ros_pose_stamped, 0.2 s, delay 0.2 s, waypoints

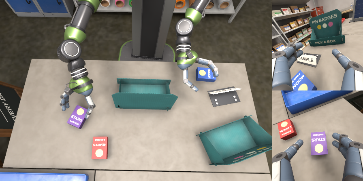R 611 -261 878, 69 -20 -70, -28 -96 0, 79, tips 0 -49 146, 12 47 147, -12 48 147. L 435 243 911, 72 68 -14, 60 -71 -37, 79, tips 0 49 146, 12 -48 147, -12 -48 147. Base. Camera 787 -6 1596, -37 -3 -93, -11 99 1
right_pose: {position: {x: 0.6107, y: -0.2612, z: 0.8776}, orientation: {x: 0.912, y: -0.131, z: 0.386, w: 0.057}}
right_gripper: {position: 0.0793}
right_thumb: {thumb_x: 0.0000, thumb_y: -0.0488, thumb_z: 0.1457}
right_index: {index_x: 0.0115, index_y: 0.0475, index_z: 0.1469}
right_middle: {middle_x: -0.0115, middle_y: 0.0476, middle_z: 0.1467}
left_pose: {position: {x: 0.4352, y: 0.2430, z: 0.9109}, orientation: {x: -0.742, y: -0.140, z: -0.551, w: 0.355}}
left_gripper: {position: 0.0794}
left_thumb: {thumb_x: 0.0000, thumb_y: 0.0487, thumb_z: 0.1458}
left_index: {index_x: 0.0115, index_y: -0.0479, index_z: 0.1468}
left_middle: {middle_x: -0.0115, middle_y: -0.0476, middle_z: 0.1468}
base: {forward: 0.0000, left: 0.0000, turn_left: 0.000}

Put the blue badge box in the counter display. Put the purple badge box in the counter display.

right_pose: {position: {x: 0.6103, y: -0.2611, z: 0.8783}, orientation: {x: 0.912, y: -0.131, z: 0.385, w: 0.057}}
right_gripper: {position: 0.0796}
right_thumb: {thumb_x: 0.0000, thumb_y: -0.0491, thumb_z: 0.1456}
right_index: {index_x: 0.0115, index_y: 0.0479, index_z: 0.1469}
left_pose: {position: {x: 0.4037, y: 0.2545, z: 0.9009}, orientation: {x: -0.743, y: -0.313, z: -0.483, w: 0.342}}
left_gripper: {position: 0.0798}
left_thumb: {thumb_x: 0.0000, thumb_y: 0.0486, thumb_z: 0.1460}
left_index: {index_x: 0.0115, index_y: -0.0484, index_z: 0.1467}
left_middle: {middle_x: -0.0115, middle_y: -0.0479, middle_z: 0.1467}
base: {forward: 0.0003, left: 0.0000, turn_left: 0.000}
